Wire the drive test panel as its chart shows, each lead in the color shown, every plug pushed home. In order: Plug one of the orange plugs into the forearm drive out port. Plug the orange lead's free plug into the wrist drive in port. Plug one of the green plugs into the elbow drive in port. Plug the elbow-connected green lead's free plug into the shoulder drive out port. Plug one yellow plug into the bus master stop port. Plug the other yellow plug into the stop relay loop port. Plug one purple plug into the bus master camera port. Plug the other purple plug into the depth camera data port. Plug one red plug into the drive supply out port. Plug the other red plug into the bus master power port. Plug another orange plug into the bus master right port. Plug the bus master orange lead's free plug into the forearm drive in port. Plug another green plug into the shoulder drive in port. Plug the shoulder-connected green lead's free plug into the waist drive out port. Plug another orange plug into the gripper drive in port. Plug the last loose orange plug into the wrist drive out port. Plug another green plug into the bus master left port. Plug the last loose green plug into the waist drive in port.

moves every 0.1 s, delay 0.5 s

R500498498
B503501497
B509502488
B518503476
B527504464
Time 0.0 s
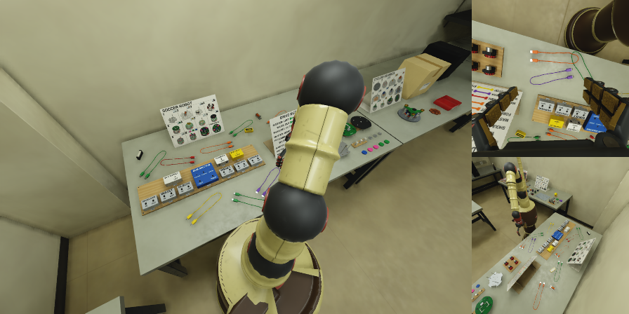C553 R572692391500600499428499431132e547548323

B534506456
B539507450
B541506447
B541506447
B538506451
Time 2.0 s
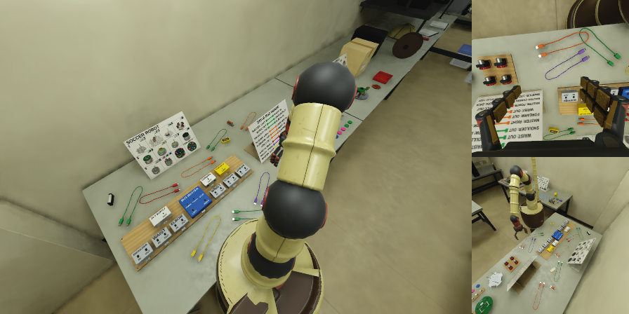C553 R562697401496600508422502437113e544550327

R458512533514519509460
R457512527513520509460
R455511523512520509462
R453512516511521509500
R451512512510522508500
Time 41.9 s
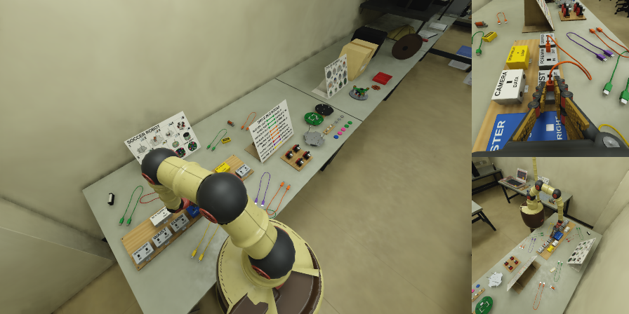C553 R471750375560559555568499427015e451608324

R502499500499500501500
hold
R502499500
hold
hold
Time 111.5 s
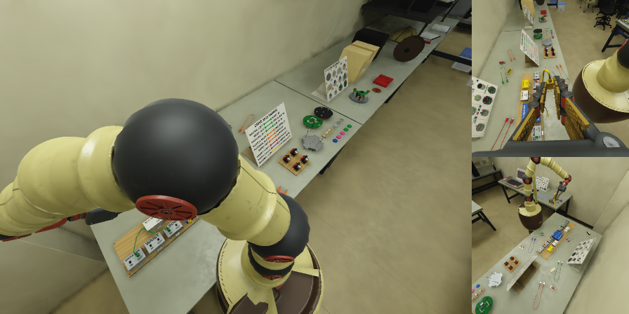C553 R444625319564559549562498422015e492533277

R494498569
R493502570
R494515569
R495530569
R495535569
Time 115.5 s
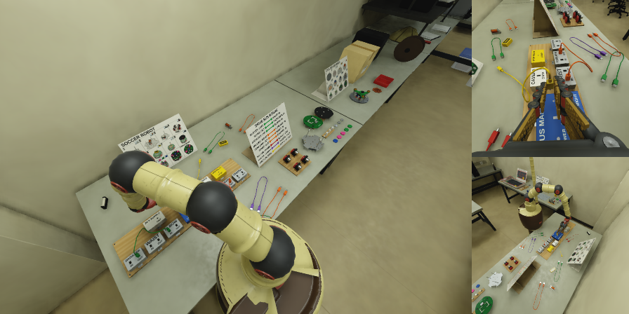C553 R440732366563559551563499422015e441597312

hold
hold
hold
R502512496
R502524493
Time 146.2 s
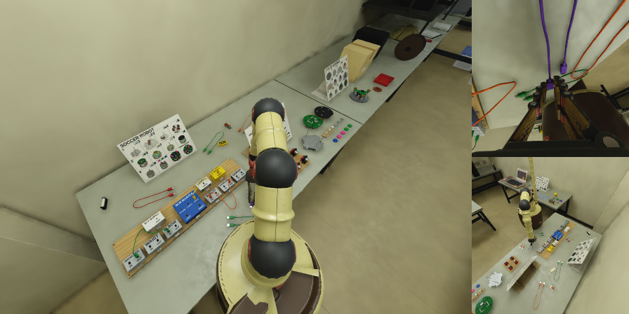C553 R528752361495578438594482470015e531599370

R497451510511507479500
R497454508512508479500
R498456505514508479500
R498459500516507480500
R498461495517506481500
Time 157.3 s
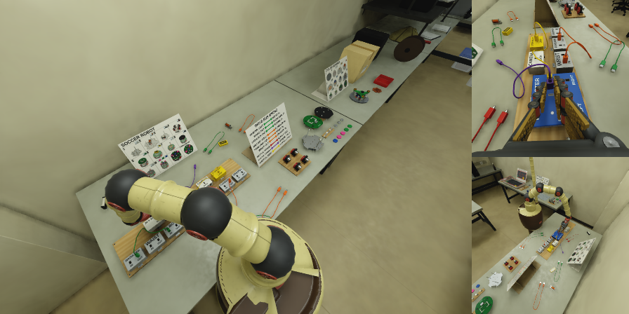C553 R432742356562559553565499424015e436608304

R500503499
R499504498
R499504498501501500500
R500503498
R500503498500500501500
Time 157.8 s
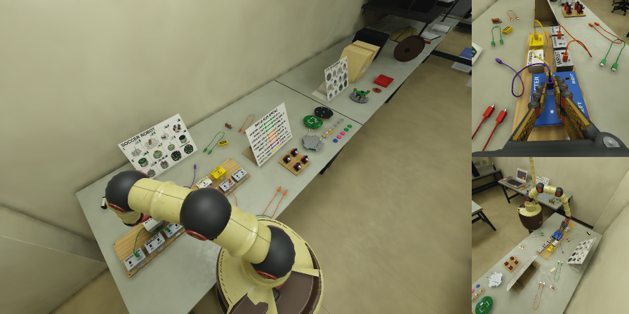C553 R432743356561559553566499424015e436608304

R501503500
R502502501
R503502501
R502501501
R503501501
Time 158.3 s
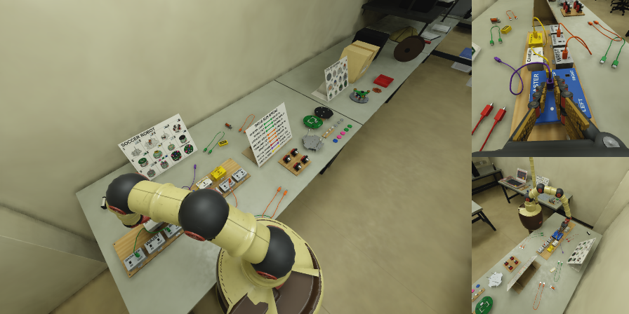C553 R431746355562558553565500424015e435611304

R502501501
R502502500
R502502500
R502503500499500501500
R501503500
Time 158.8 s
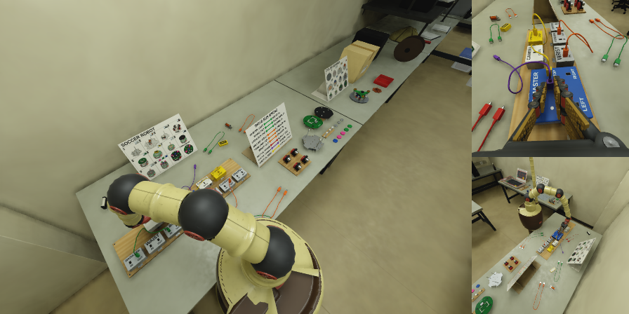C553 R431747355561559553565500424015e435612304

R501504500
R502505500498500502500
R502506501
R503506501
R503507501499500502500
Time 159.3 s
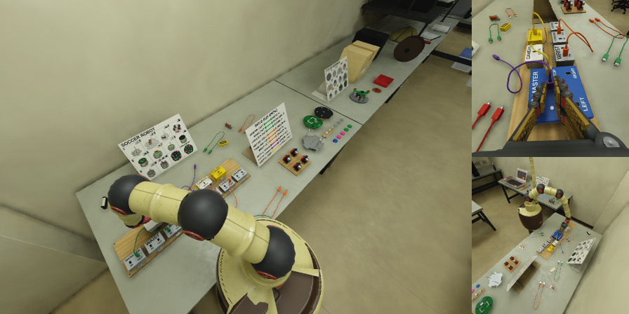C553 R431748356562559552565500424015e434614305

R503504501499500502500
R503504501
hold
hold
R503501501
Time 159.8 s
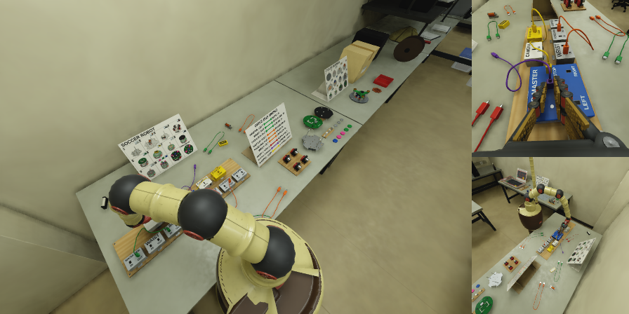C553 R431750356561560552565500424014e434614305

R503499500500499500510
R503498500500499500508
hold
hold
hold
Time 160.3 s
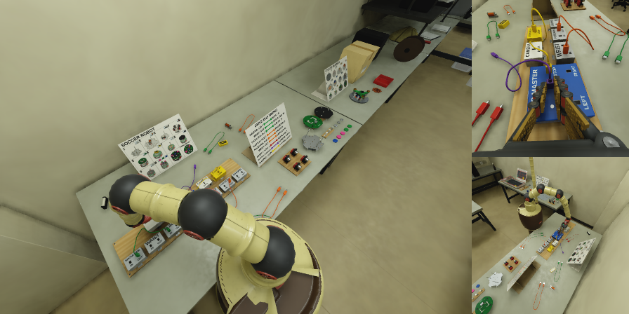C553 R431750356561560551565500424015e434614306

hold
hold
R502497501
R503495502
R504495502
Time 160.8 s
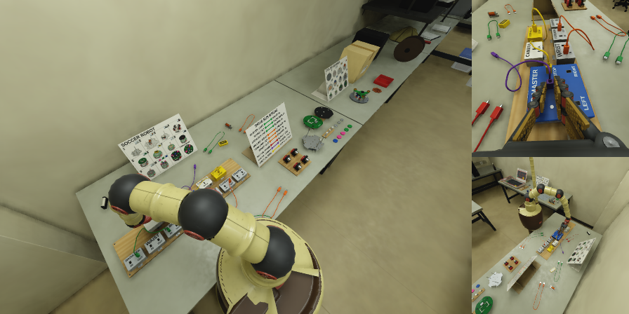C553 R432750355561560552565500424023e435613305

R503497501
hold
R501499500500500500477
hold
hold
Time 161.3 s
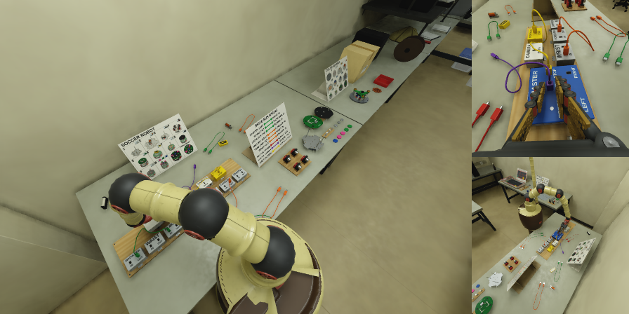C553 R432749356560560552565500424023e435612305

hold
hold
hold
hold
hold
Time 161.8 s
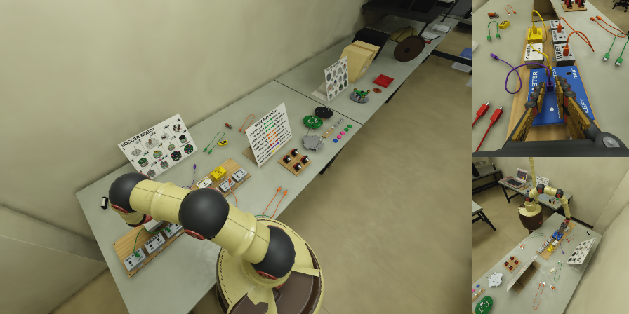C553 R432749356561560552565500424019e435613305

hold
hold
hold
hold
hold
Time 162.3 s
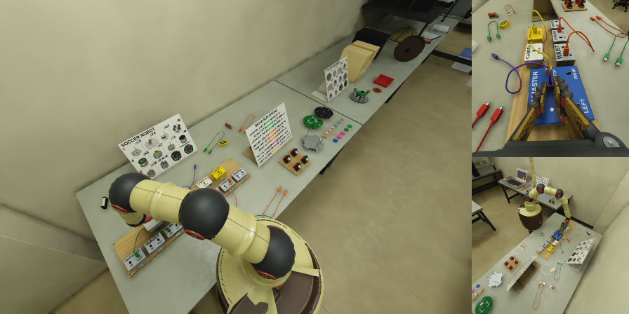C553 R432749356561560552565500424015e435612305

R502498499
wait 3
R502499500499501501500
hold
R501500500
R501501499
R501502499
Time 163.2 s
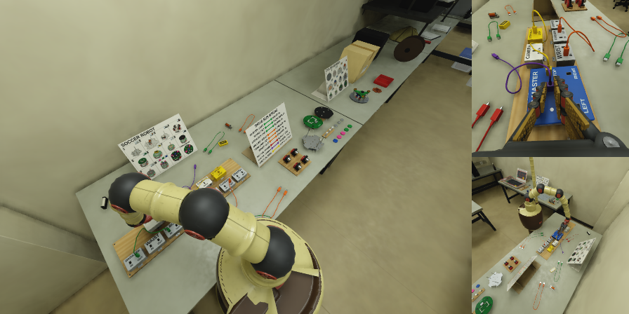C553 R432749356560560552565500424015e435612305

R501503499
R502504500
hold
R502504500
hold
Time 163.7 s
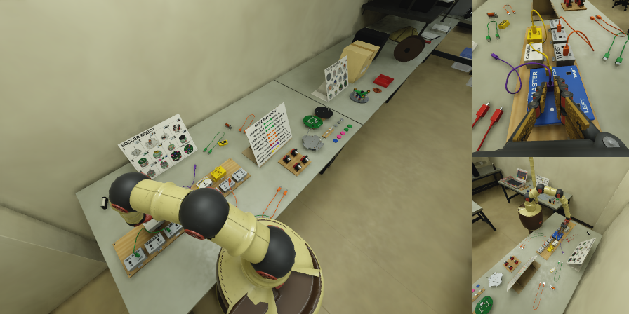C553 R432749356561560552565500424015e435613305

hold
hold
R502501500
R502498500499500502516
hold
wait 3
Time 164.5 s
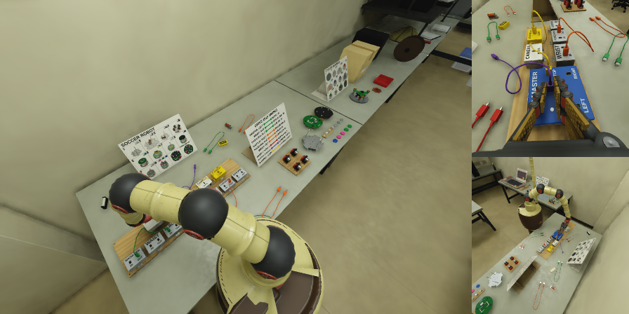C553 R432749356561560552565500424015e434613306

hold
hold
hold
hold
R501498500
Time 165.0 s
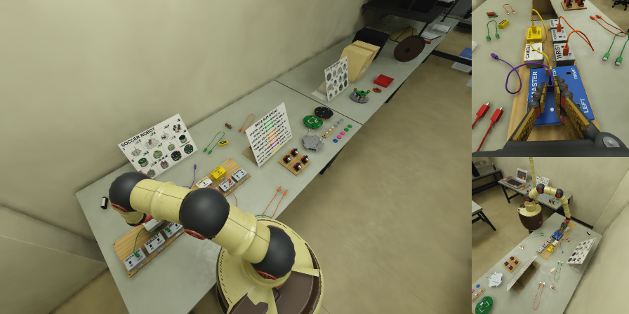C553 R432749356560561551565500424015e435612305

R500496499
R495490494
R488481489
R482470484
R479463482
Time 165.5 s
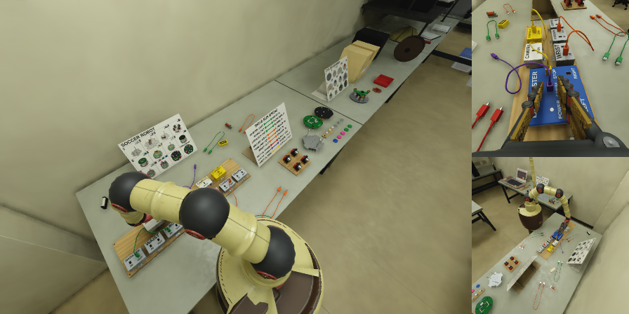C553 R432749356560561551565500424031e435612305

R483463484
R489468489
R496476495
R499483499
R501491500
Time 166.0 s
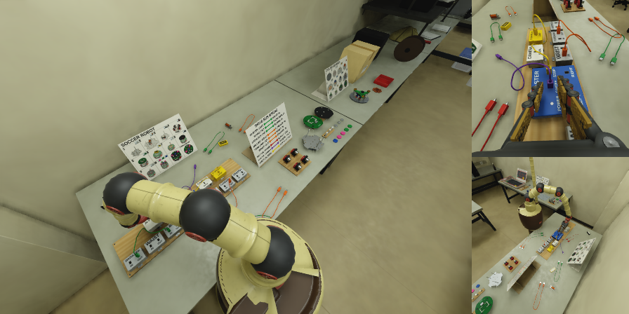C553 R426740351560561551565500424031e435604300

R501496500
hold
hold
B500501500
B500508500
